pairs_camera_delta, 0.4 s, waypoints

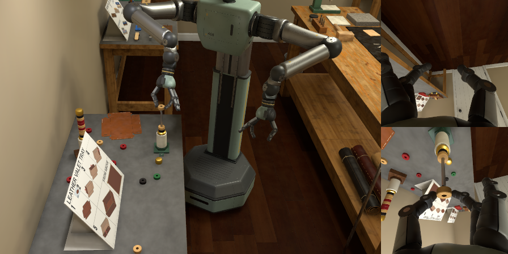R -138 -105 1883, -19 98 10, 95 21 -23, 28, tips 0 -25 145, 23 80 145, 0 21 146, -23 88 141. L 337 45 1851, -15 96 23, 95 20 -23, 53, tips 0 36 145, 23 -102 129, 0 -35 147, -23 -102 129. Base. Camera 1291, 4 -81 -59

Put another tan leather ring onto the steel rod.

R: position x=-2 y=+32 z=+22 grip=-15 thumb thumb_x=+0 thumb_y=+7 thumb_z=-1 index index_x=+0 index_y=-1 index_z=+0 middle middle_x=+0 middle_y=-10 middle_z=-2 ring ring_x=+0 ring_y=+0 ring_z=-1 | L: position x=+0 y=+0 z=+0 grip=+1 thumb thumb_x=+0 thumb_y=+0 thumb_z=+0 index index_x=+0 index_y=+1 index_z=+1 middle middle_x=+0 middle_y=+0 middle_z=+0 ring ring_x=+0 ring_y=+0 ring_z=+1 | base forward=+0 left=+0 turn_left=+0.0
